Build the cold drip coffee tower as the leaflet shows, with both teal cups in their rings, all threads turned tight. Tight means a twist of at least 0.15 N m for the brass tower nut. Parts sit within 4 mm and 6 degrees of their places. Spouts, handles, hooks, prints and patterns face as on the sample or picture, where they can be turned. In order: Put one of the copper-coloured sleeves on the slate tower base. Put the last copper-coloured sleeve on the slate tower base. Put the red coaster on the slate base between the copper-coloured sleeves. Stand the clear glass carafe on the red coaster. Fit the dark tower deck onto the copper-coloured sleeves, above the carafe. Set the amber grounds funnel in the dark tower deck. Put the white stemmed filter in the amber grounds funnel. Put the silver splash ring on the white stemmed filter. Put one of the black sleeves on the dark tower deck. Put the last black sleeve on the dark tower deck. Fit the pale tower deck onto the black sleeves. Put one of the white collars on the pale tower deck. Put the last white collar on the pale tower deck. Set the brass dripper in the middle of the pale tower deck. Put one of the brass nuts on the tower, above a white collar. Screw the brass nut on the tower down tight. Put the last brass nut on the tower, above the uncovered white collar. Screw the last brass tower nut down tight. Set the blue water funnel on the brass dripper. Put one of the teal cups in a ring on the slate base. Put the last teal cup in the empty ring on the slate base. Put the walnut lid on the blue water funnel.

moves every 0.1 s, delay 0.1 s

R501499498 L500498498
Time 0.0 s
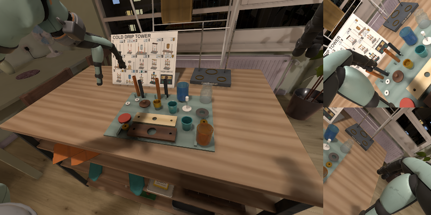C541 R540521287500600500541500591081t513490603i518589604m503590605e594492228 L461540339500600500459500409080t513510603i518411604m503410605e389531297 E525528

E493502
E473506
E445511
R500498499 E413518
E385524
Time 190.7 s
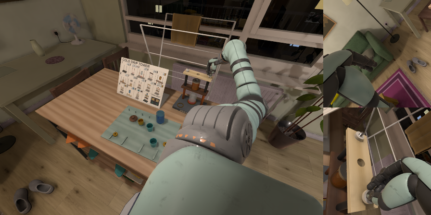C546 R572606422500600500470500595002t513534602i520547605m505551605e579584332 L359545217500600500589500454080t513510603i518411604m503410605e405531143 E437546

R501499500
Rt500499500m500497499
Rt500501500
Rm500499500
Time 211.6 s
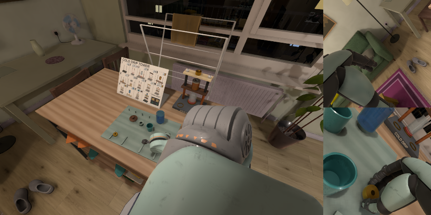C546 R506671346500600500546500589024t513520605i520556606m505557606e562621289 L359545217500600500589500454080t513510603i518411604m503410605e405531143 E437546

Rt501512497i499497499m500495498
Ri499496499
Rt501510498i499495499
Rm500495498
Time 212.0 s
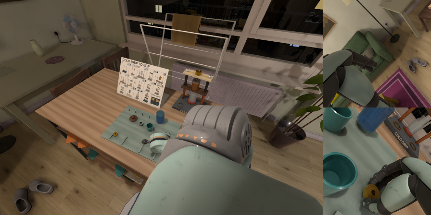C546 R506671346500600500546500589022t513522604i520556605m505557605e562621289 L359545217500600500589500454080t513510603i518411604m503410605e405531143 E437546

hold
hold
R501491502
R503481507500499500500e503498504
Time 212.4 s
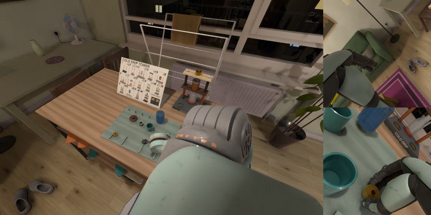C546 R506671346500600500546500589022t513522604i520556605m505556605e561621289 L359545217500600500589500454080t513510603i518411604m503410605e405531143 E437546

R507471517500496500500e508495512
R511463527500493500500e511492518
R514461534500492500500e512490523
R514462537500492500500e513488526
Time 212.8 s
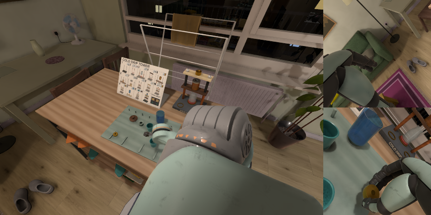C546 R509659353499600500541500591022t513521604i520556605m505556605e565619294 L359545217500600500589500454080t513510603i518411604m503410605e405531143 E437546

R515463537501491500500e513484529
R515464538501491499500e515482529
R515465538500491499500e514479530
R515465539500491500500
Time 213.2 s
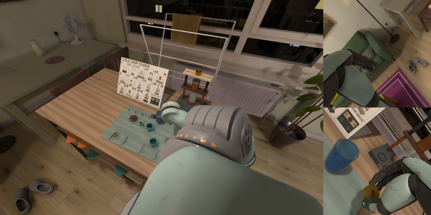C546 R515644369500600500528500596022t513522604i520556605m505556605e570612306 L359545217500600500589500454080t513510603i518411604m503410605e405531143 E437546

R515466539501491500500
R515467539501491500500
R515467540501490500500
R516467540501490500500
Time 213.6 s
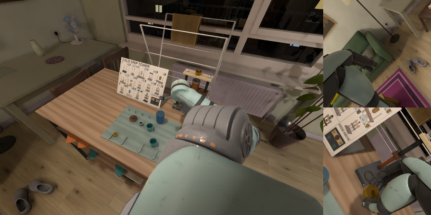C546 R522629386500600500515500599022t513522604i520556605m505556605e575602318 L359545217500600500589500454080t513510603i518411604m503410605e405531142 E437546

R516468540501491500500
R516469541500491500500
R516469541500490500500
R516470541501490500500
